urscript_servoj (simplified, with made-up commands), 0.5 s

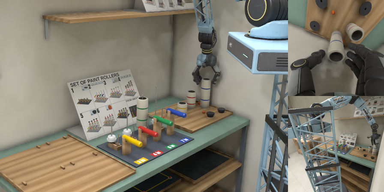R joints 64 68 -27 90 50 22 -97, 125 -758 186, -8 -19 -98, 93 -38 0, 68, tips 0 -46 176, 30 44 178, 0 45 178, -30 44 178. Torso joints 887. Base. Camera 507 1262 750, 0 -95 -32, -100 0 1
servoj([1.1208, 1.1802, -0.4673, 1.5734, 0.8728, 0.3856, -1.6965])
rq_move(142)
set_thumb([0.000, -0.046, 0.176])
set_index([0.030, 0.044, 0.178])
set_middle([0.000, 0.045, 0.178])
set_ring([-0.030, 0.044, 0.178])
set_torso([0.887])
set_base([0.000, 0.000, 0.0000])

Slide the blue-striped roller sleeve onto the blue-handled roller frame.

servoj([1.1219, 1.1787, -0.4663, 1.5748, 0.8734, 0.3846, -1.6981])
rq_move(169)
set_thumb([0.000, -0.038, 0.176])
set_index([0.030, 0.035, 0.178])
set_middle([0.000, 0.036, 0.178])
set_ring([-0.030, 0.035, 0.178])
set_base([0.000, 0.000, -0.0001])
